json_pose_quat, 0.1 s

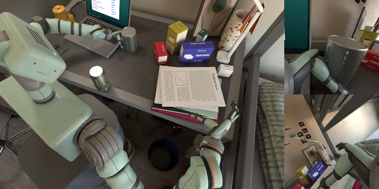R 358 -443 1173, 64 73 -25, 77 -63 13, 81, tips 13 -31 89, 18 110 90, 3 111 91. L 610 158 920, 12 -83 -55, -99 -14 0, 81, tips 13 20 98, 18 -99 98, 3 -100 99. Camera 65 -401 1645, 36 30 -88, 62 -79 -2
{"right": {"position": [0.358, -0.443, 1.173], "rotation": [0.214, -0.698, -0.373, -0.573], "gripper": 0.081, "thumb": [0.013, -0.031, 0.089], "index": [0.018, 0.110, 0.090], "middle": [0.003, 0.111, 0.091]}, "left": {"position": [0.610, 0.158, 0.920], "rotation": [0.311, 0.664, -0.579, 0.358], "gripper": 0.081, "thumb": [0.013, 0.020, 0.098], "index": [0.018, -0.099, 0.098], "middle": [0.003, -0.100, 0.099]}}

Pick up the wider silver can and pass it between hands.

{"right": {"position": [0.357, -0.443, 1.173], "thumb": [0.012, -0.031, 0.089], "middle": [0.003, 0.110, 0.091]}, "left": {"position": [0.610, 0.155, 0.919], "rotation": [0.311, 0.663, -0.579, 0.358], "thumb": [0.013, 0.015, 0.100], "index": [0.018, -0.093, 0.102], "middle": [0.003, -0.095, 0.102]}}
